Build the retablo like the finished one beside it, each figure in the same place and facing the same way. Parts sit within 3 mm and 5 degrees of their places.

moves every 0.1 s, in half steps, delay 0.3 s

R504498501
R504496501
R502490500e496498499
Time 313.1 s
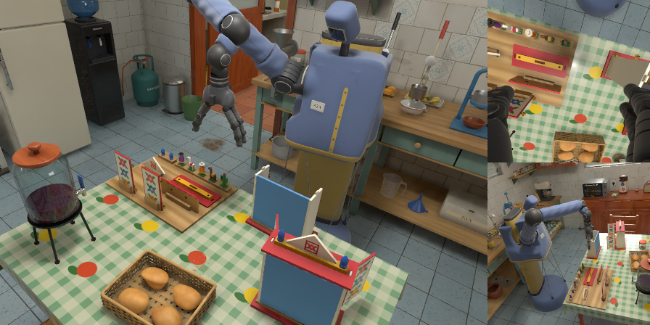C533 R486638507501600501589500455152t500408677i515590678m485590678e458538614

R502482500e496488499
R504476501e496482499
R504470501e496476499
R504464501e496470499
R504456501e496464499
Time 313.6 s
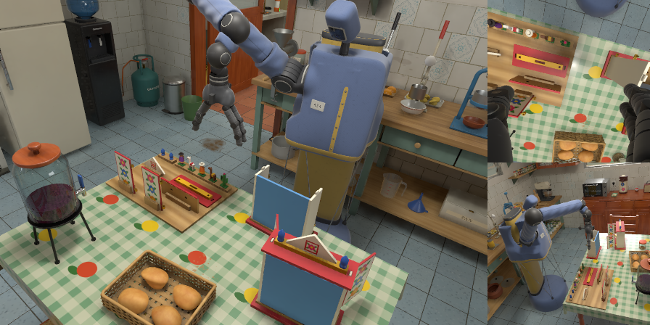C533 R486637507501600501589500455152t500408677i515590678m485590678e458537614

R504452501e498460500
R502446500e500458500
R502446500e500460500
R504450501e498462500
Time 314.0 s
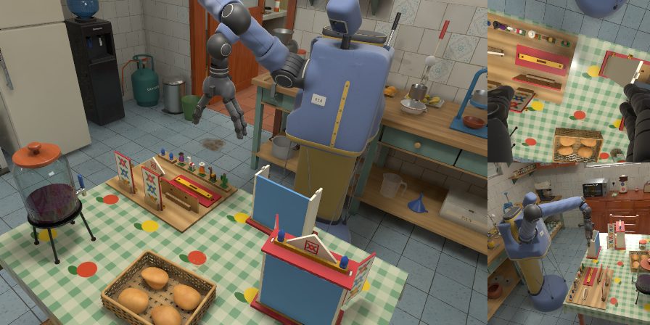C533 R486628507501600501589500455152t500408677i515590678m485590678e459527614

R504458501e496464499
R504458501e496464499
R504460501e496466499
R504458501e496464499
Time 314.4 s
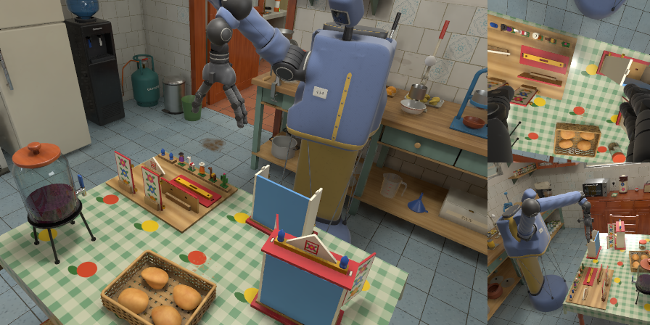C533 R486619507501600501589500455152t500408677i515590678m485590678e459520615

R501456502e496462499
R502456500e496460499
R504454501e496460499
R504452501e496460499
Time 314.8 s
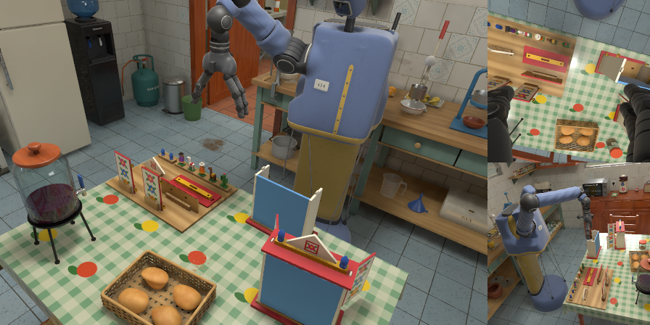C533 R486610507501600501589500455152t500408677i515590678m485590678e459509615

R504452501e496460499
R504454501e496460499
R504454501e496462499
R504456501e496462499
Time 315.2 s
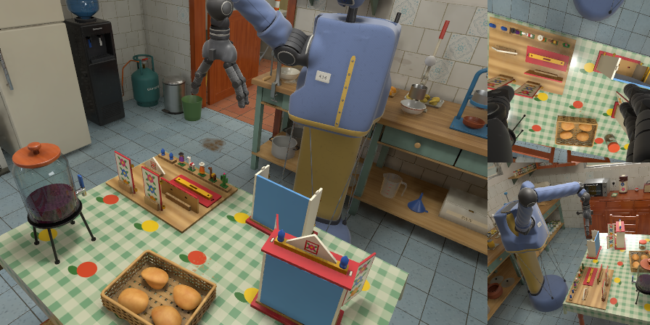C533 R486600507501600501589500455152t500408677i515590678m485590678e459500615

R504454501e496462499
R504452501e496460499
R504456501e496462499
R504458501e496464499
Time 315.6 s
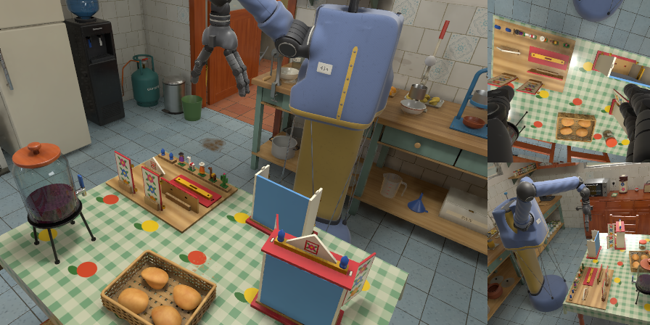C533 R486591507501600501589500455152t500408677i515590678m485590678e459491615

R504454501e498462500
R504454501e498462500
R504456501e496464499
R504458501e494464499
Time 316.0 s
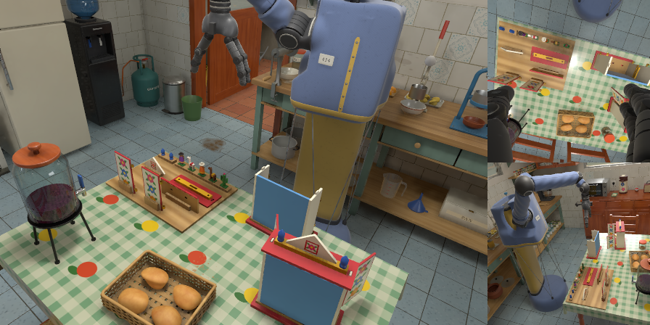C533 R486583507501600501589500455152t500408677i515590678m485590678e459484615

R504456501e496462499
R504454501e496462499
R504454501e496462499
R503454503e496462499
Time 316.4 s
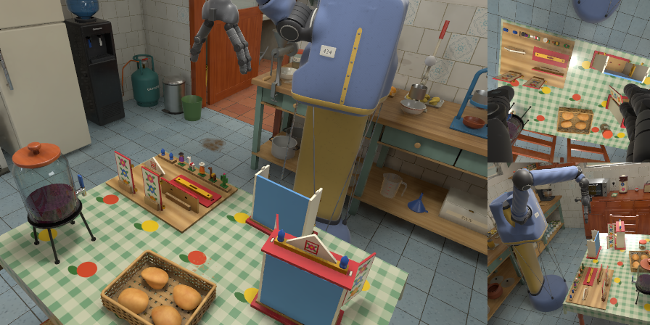C533 R486573507501600501589500455152t500408677i515590678m485590678e459473615

R503456503e496462499
R504456501e496462499
R504454501e496460499
R504452501e496460499
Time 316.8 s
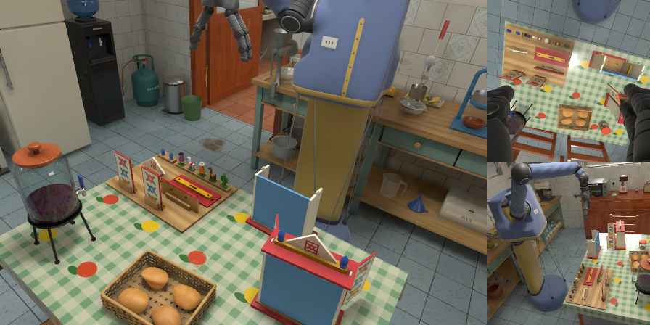C533 R486564508501600501589500455152t500408677i515590678m485590678e459464615

R504452501e496460499
R504454501e496460499
R504456501e496462499
R504458501e496462499
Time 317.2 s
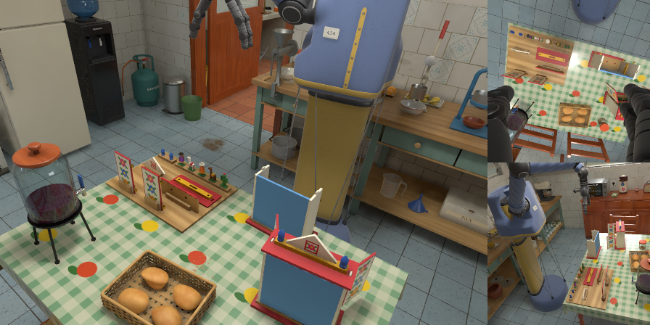C533 R486556507501600501589500455152t500408677i515590678m485590678e459457615

R504464501e495466497
R504470501e493470496
R504476501e494480499
R504484501e496492499
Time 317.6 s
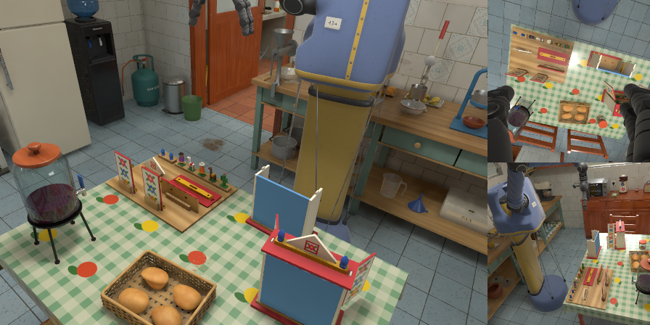C533 R486547507501600501589500455152t500408677i515590678m485590678e459448615

hold
hold
hold
B500503497
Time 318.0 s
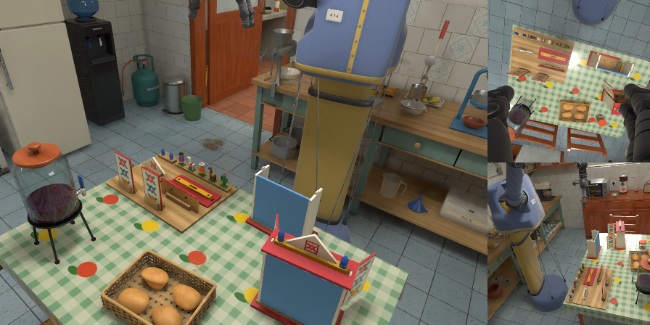C533 R485543507501600501590500455152t500408677i515590678m485590678e458443614

B502512486
B504525470
R511494499 B507538455
B510549443
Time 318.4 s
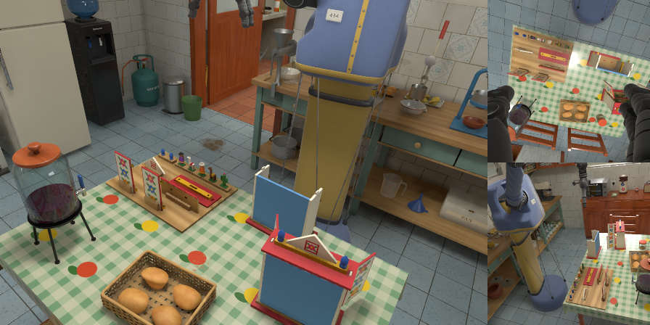C533 R484543509501600501589499454152t500408677i515590678m485590678e460443616

B511557434
B512560429
B512560429
B511555435
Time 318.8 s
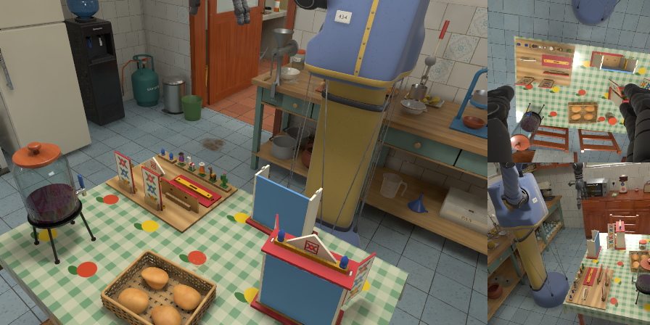C533 R484543517501600501582500443152t500408677i515590678m485590678e470442624

B509549443
B507537456
B504523472
B502510488
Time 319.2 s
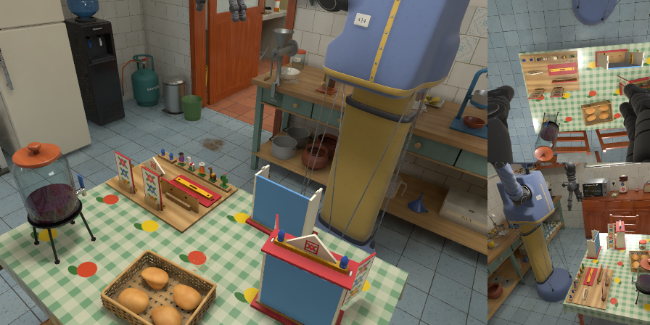C533 R483543531501600500569500427152t500408677i515590678m485590678e491443640

hold
hold
hold
hold
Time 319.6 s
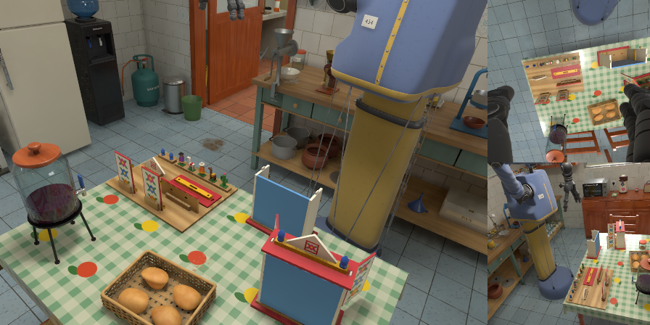C533 R483543536501600500564500423152t500408677i515590678m485590678e501443646

hold
hold
hold
hold
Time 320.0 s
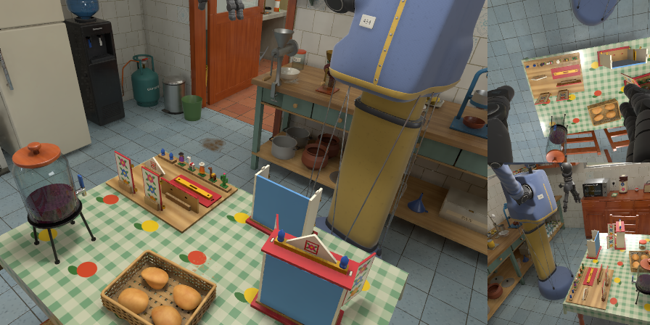C533 R483543536501600500564500423152t500408677i515590678m485590678e501443645

R511506497498498501500t500505500i500495500m500495500
R523516489498496501500t500512500i500488500m500488500
R542534482495492503500
R556550475493486504500t500510499i500490499m500490499
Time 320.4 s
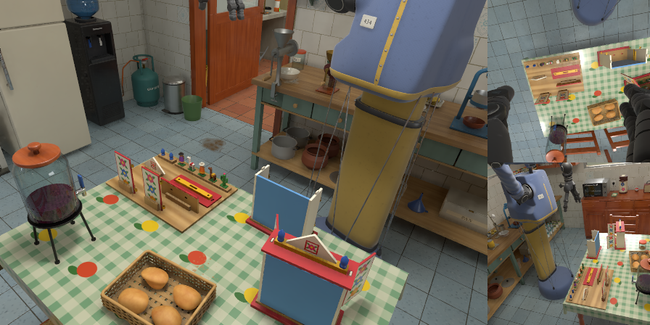C533 R483543536501600500564500423152t500408677i515590678m485590678e501443645

R572568469488482505500t500508499i500490499m500490499e474532504
R582580463486480507500t500507500i500489500m500489500e472536497
R588584463484480506500t500506500i500489500m500489500e469538490
R588586463484480504500t500506500i500494500m500494500e468540481
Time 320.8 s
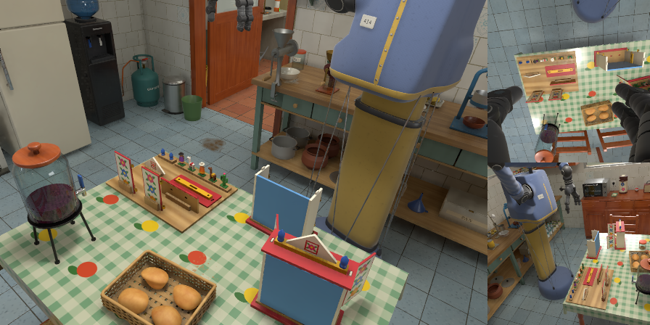C533 R493554531498600495571498429129t500423677i515575678m485575678e498447644

R586584462484480504500t500507500i500495500m500495500e468540473
R587586460484478504500t500501500i500499500m500499500e466544464
R586584462485478502500t500505501i500491500m500491500e466544456
R586586462483480502500t500501500i500499500m500499500e467546450
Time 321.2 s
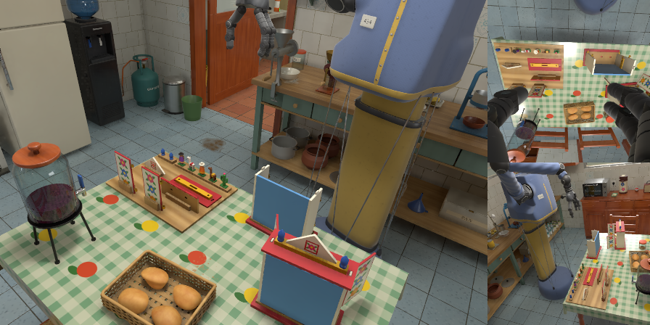C533 R511573523494599485581495441111t500431677i515565678m485565678e492453638

R586586462483480504500t500504500i500497500m500497500
R586586462484478504500i500503500m500503500
R586584462485478502500e467562426
R582584463483480502500e469568426
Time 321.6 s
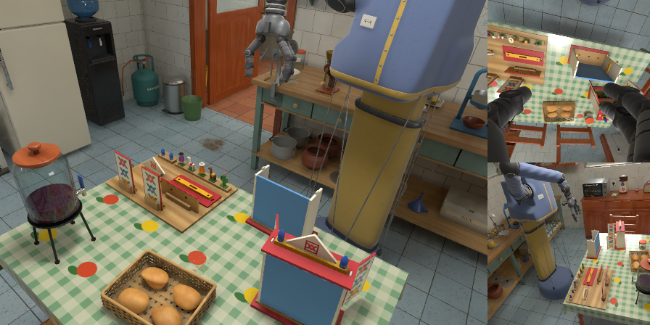C533 R526590516495597475588493453104t500434677i515560678m485560678e488459628

R574576469485482502500e471570435
R562564475487484501500e479564445
R544544482491488502500e484550465
R528526488494494500500
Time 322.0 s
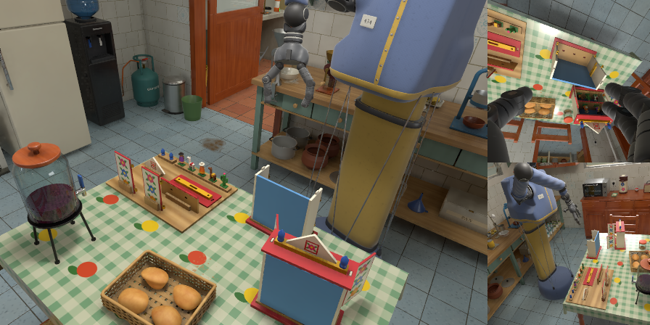C533 R543608508497593465594491467105t500435677i515562678m485562678e483469609

R516510494
hold
R504498499500498500500
hold
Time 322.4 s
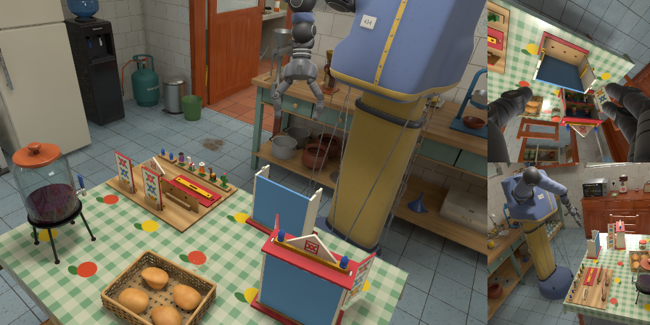C533 R551617505499591460596490474105t500435677i515563678m485563678e481479598

hold
hold
hold
hold
R506496500
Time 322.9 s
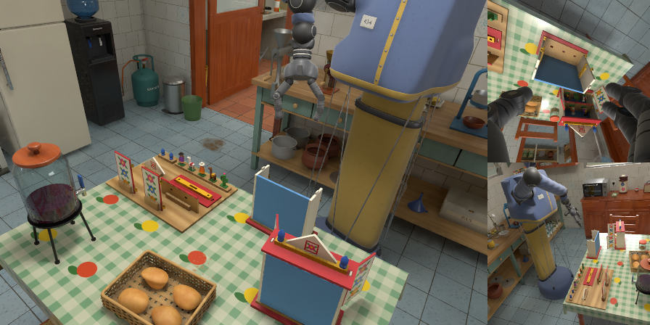C533 R551617505500591459596489475105t500435677i515563678m485563678e481480598

hold
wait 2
R495504503500496500500t500509500i500491500m500491500
R483514510502490500500t500513500i500488500m500488500
R462530519504482499500i500488500m500488500
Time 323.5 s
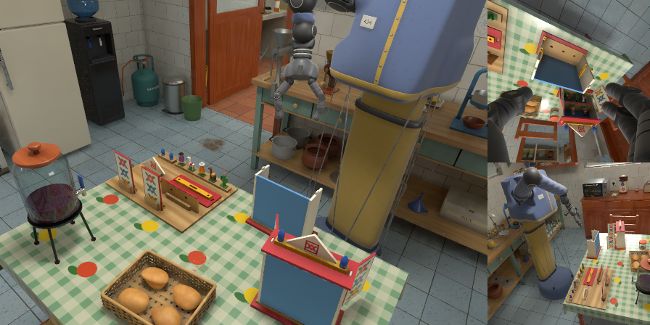C533 R552617505500591459596489475105t500435677i515563678m485563678e481479598

R444544525506474500500t500507500i500488500m500488500e470552579
R426558533508464500500i500488500m500488500e471554588
R416568538510458501500t500503500i500488500m500488500e475556582
R411572541512456501500t500510500i500488500m500488500e480552569
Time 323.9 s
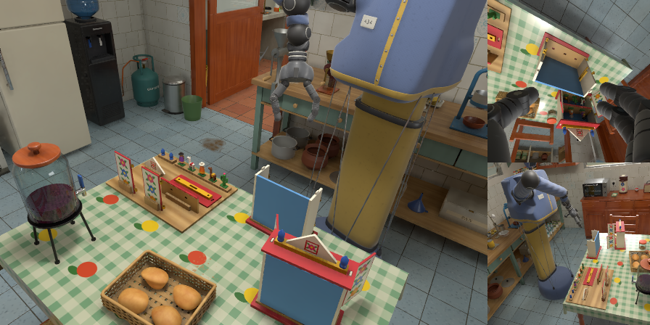C533 R546622507504592462598489484082t500447677i515552678m485552678e476487609

R409572541512454501500t500512500i500488500m500488500e481564559
R408572538512454503500t500512500i500488500m500488500e476598562
R410572539511456505500t500512500i500495500m500495500e478606552
R409574543511456505500t500513500i500495500m500495500e486584530
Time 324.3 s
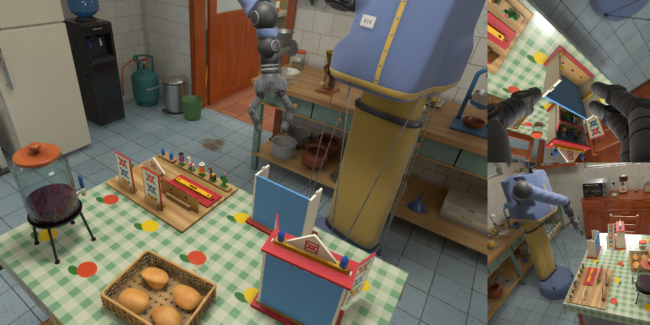C533 R529634514513594470599489510066t500451677i515540678m485540678e472495620

R409570541511456505500t500504499i500497499m500497499e491564510
R410570539511454507500t500512496i500487497m500487497e494554492
R414572538510456509500t500504499i500498500m500498500e495536478
R412572539510456509500t500515496i500492498m500492498e496542476
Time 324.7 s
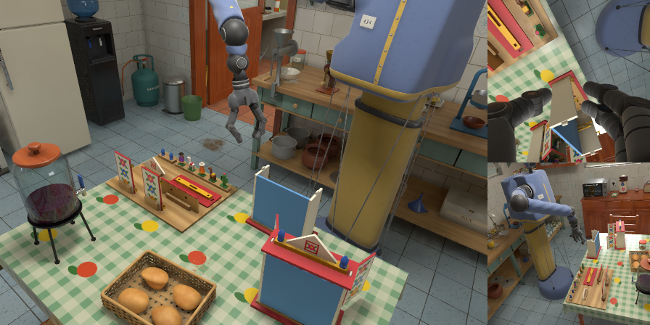C533 R509650523520596483590488541041t500466677i515530678m485530678e468514630

R414570538510456509500t500498502i500504502m500504502e497548472
R432570532508464508500
R454566519506476508500e496548474
R477552509505488505500
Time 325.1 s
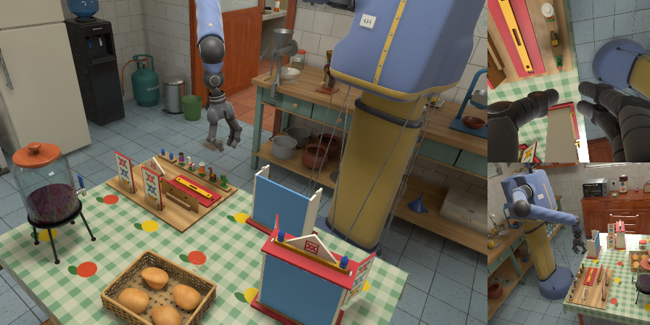C533 R489666532521598497573487567025t500475675i515523677m485523677e467523628

R495534503m500501500e500546494
R502514499e500528500
hold
hold
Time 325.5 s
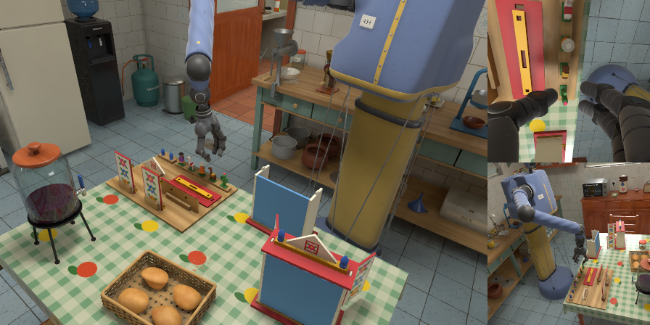C533 R478681537518598505559485579031t500472676i515526678m485526678e466532623

hold
hold
R504506501
R506520501
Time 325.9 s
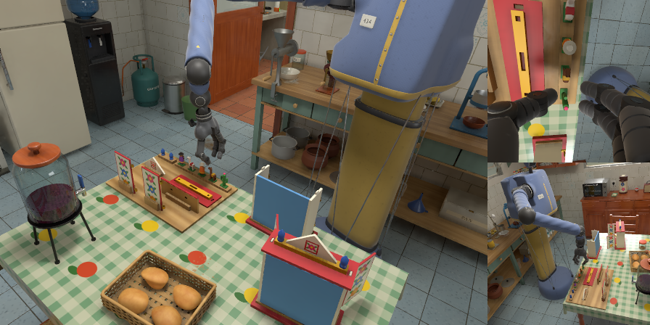C533 R478683537517598505559486579031t500472677i515526678m485526678e466535623

R507540506
R508556508
R508568508
R505568503498500500500
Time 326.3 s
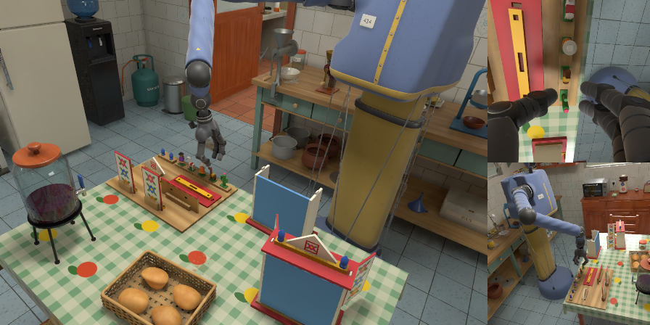C533 R478688537517598505559486579031t500472677i515526678m485526678e466538622

R506560501e503540480
R502548500t500504500i500496500m500496500
R502532499t500502499i500498499m500498499
R502518500t500506498i500495498m500495498
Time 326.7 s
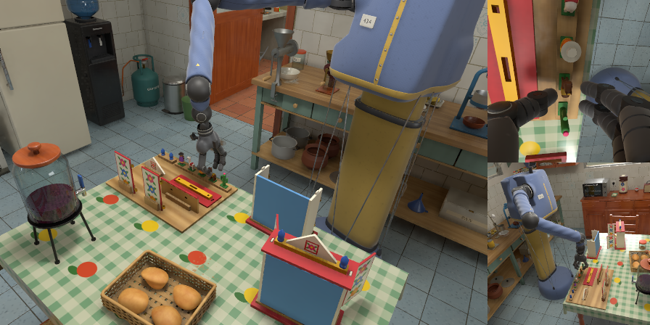C533 R479701539518598505559485579031t500472677i515526678m485526678e467546620

R504508501t500501500i500499500m500499500
Rt500504499i500496499m500497499
Rt500507498i500494499m500494499
Rt500499500i500500501m500500501
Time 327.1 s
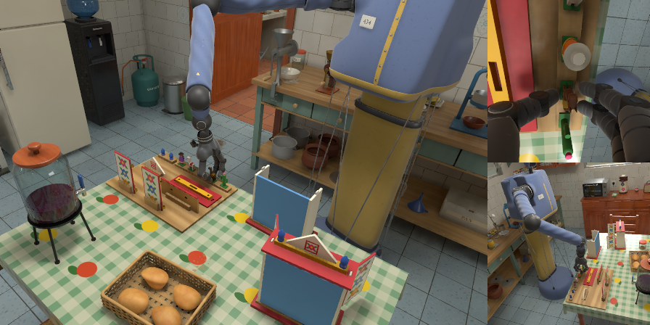C533 R479708539518598505559486579023t500477675i515522677m485522677e468551618

Rt500502500i500499500m500499500
Rt500500502i500498501m500498501
Rt500501502
Rt500502502i500496501m500497501
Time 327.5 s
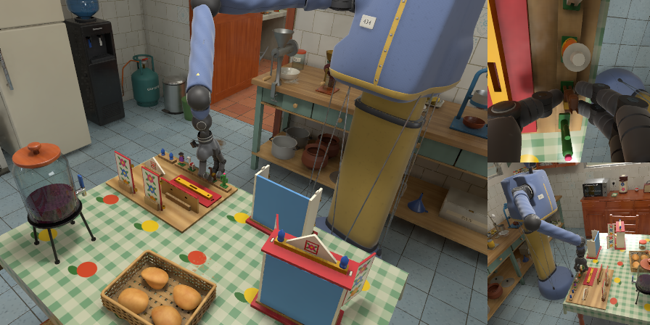C533 R479708539517598504559486579018t500479675i515519677m485520677e468551618

Rt500504500i500496500m500496500
Rt500505500i500495500m500496500
Rt500506500i500495500m500495500
Rt500500499i500499500m500501500
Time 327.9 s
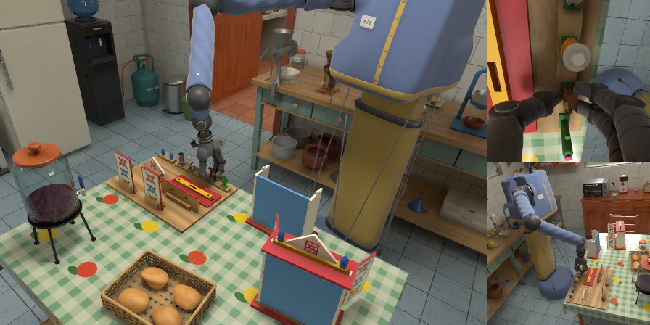C533 R479708539517598504559486579014t500480677i515517678m485518678e468551618

Rt500505498i500497499m500497499
Rt500509496i500494497m500494497
Rt500512495i500492496m500491496
Rm500492497
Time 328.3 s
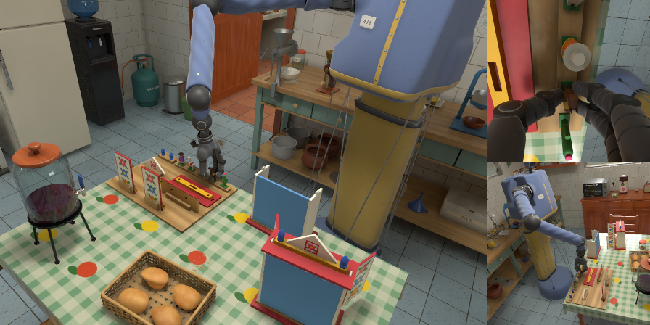C533 R479708539517598504559486579010t500482677i515514678m485516678e468551618

Rt500512495i500492497m500492497
hold
Rt500511496
hold
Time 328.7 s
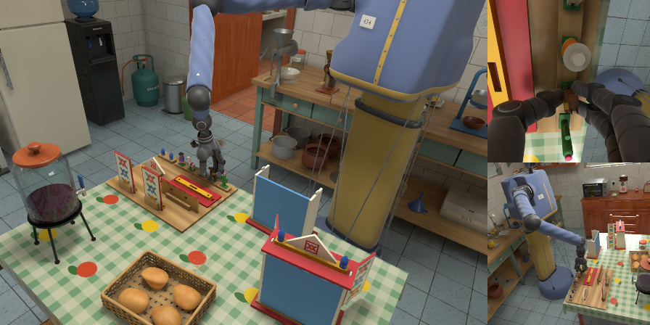C533 R479708538517598504559486579007t500484676i515513677m485514677e468551618

hold
R502488500
R502474500
R504454501
R504436499
R509412496500506500500
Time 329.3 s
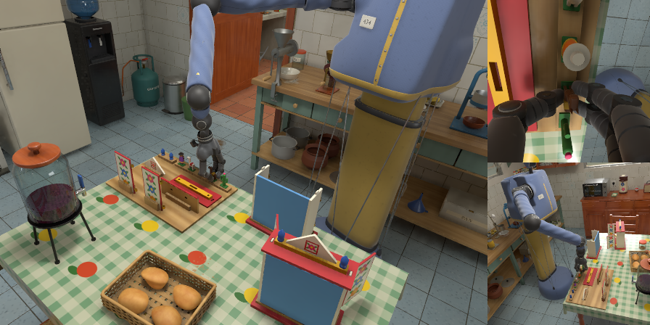C533 R479706539517598504559486579007t500485676i515513678m485514677e467549619

R517396496500514500500e495446528
R543414492500536498500
R567448488501560496500
R580478487501572496500
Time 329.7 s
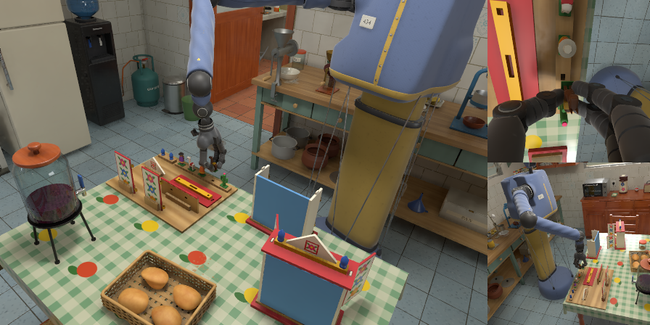C533 R480692538517598504562487578007t500485676i515513678m485515677e467543623

R580488485501574496500
R581492483499574496500e504530532
R583494484499574496500e504528524
R583494484499574496500e505534522
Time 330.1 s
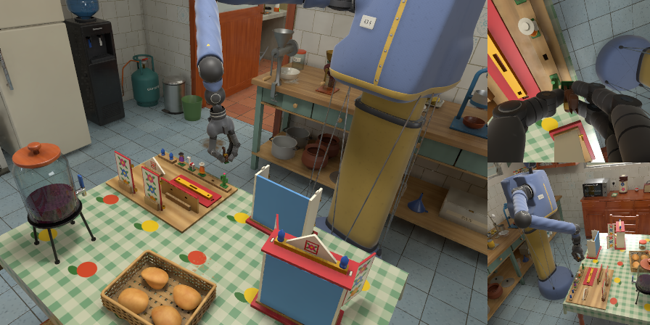C533 R493682536518598497588485545007t500485676i515513678m485515677e466541632

R581498483499574496500e505538514
R577498480499574496500e504534501
R574500476499572496500e502534490
R575506472497574497500e505544479
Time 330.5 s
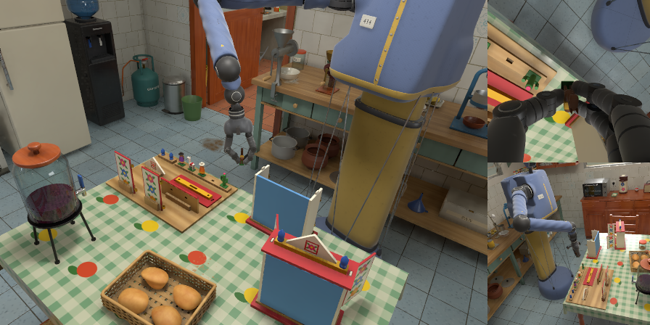C533 R512681533515598486598483486007t500485676i515513678m485514677e467549637

R574508469497574497500e504542468
R572510467497574497500
R567512463499572498500
R566516461499572498500
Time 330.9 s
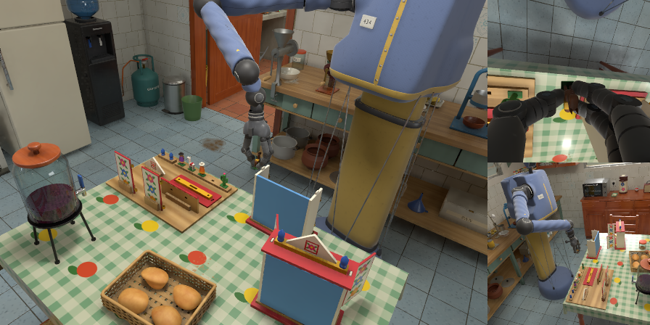C533 R525683528508598480580482443007t500485676i515513678m485514677e468554633

R562518458496570499500
R560518460496568499500e525560411
R560518460498566500500e525554401
R553520456498566500500e533544389
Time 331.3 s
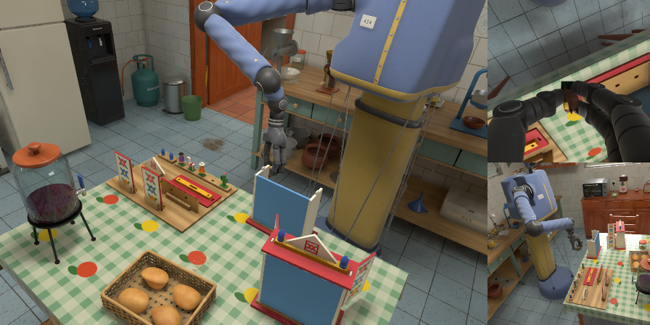C533 R539686520498597477540480411007t500485676i515513678m485514677e470564618

R544524449498568500500e537540386
R522532439498568500500e539522388
R486542424498568500500e534512406
R454544420500558500500
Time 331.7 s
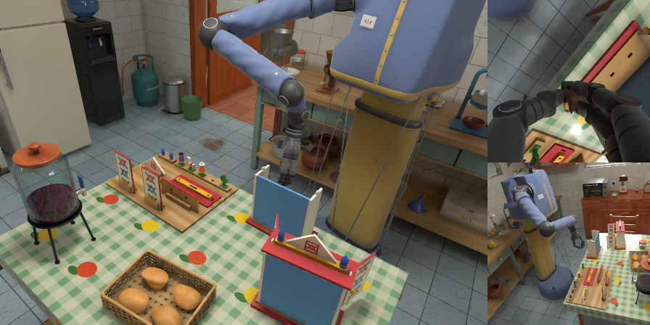C533 R551691510487597480487478403007t500485676i515513678m485514677e479578590

R442542429500544500500
R447530447500528502500
R465520466498518501500
R484508481498510501500
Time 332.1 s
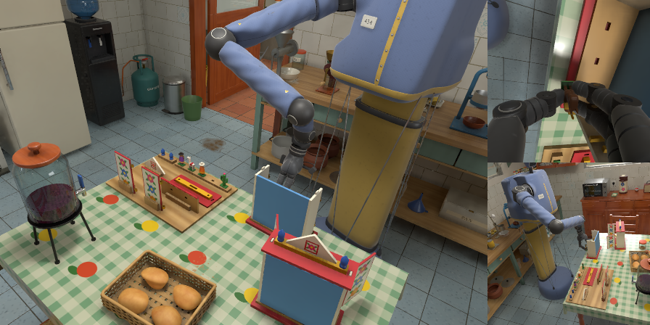C533 R546700496480597486451478415007t500485676i515513678m485514677e484580576

R496500493i500491497m500493498
Rt500505498i500489495
Ri500487495m500498500
hold
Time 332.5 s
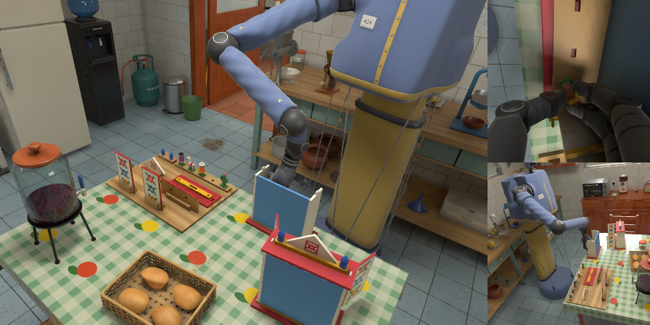C533 R539704489478597488442478422000t500490674i515513678m485508675e487583573

R505496503500498500500e497496503
R514490512500494500500e495490505
R527478523500488500500
R544466538500480500500
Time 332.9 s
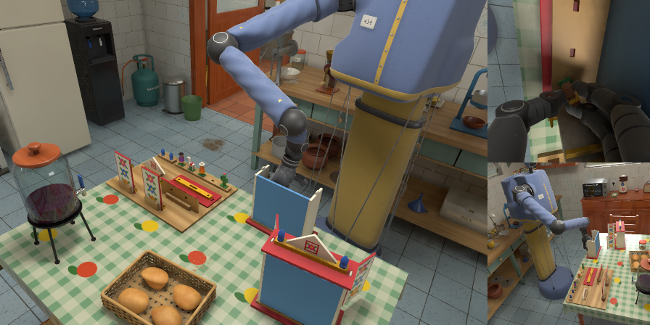C533 R539704489478597488442477422000t500489675i515513678m485506675e487583573

R552454557500474500500
R555442576500472498500e477472535
R529440588501482496500t500506498m500498499e466464560
R485446593501500494500e457462594
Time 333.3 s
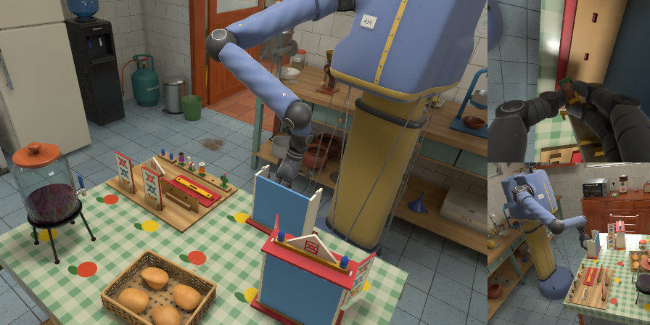C533 R546699495480597485451477416000t500489675i515513678m485506675e485581575

R442456589502516492500e454462624
R416466580501528490500e460464640
R404476570501532490500e467466646
R397482565500534492500i500487494e476468644
